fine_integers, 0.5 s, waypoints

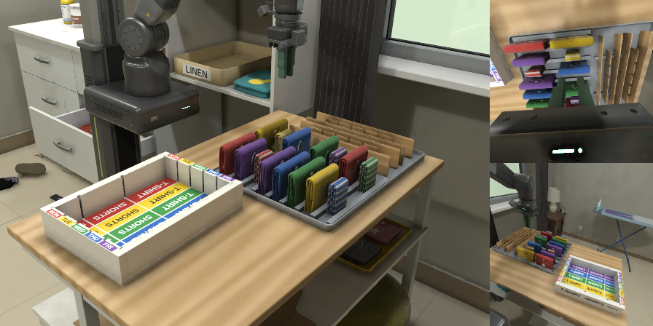R 554 74 257, 0 0 -100, -1 100 0, 18. Base. Camera 1324 -944 638, -59 66 -45, 74 67 1
55371,7352,25735,-107,31397,-67,1845,0,0,0

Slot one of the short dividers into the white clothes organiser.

61751,18195,18270,-175,31376,23,1845,3,-16,0
